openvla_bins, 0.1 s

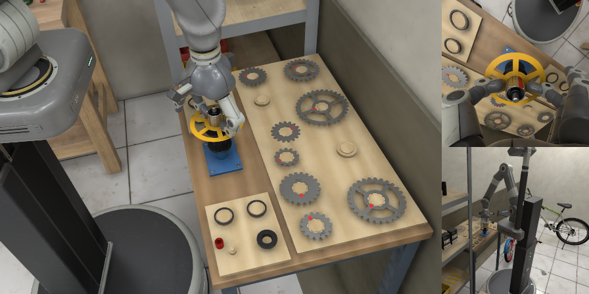R -11 -58 945, 10 67 74, -64 -52 56, 43, tips 0 -34 158, 30 103 172, 0 32 160, -30 113 167. Base. Camera 1567, -11 -68 -73

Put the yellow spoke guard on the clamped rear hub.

128 129 129 128 128 128 47 128 128 128 128 128 128 128 128 128 128 128 128 128 128 128
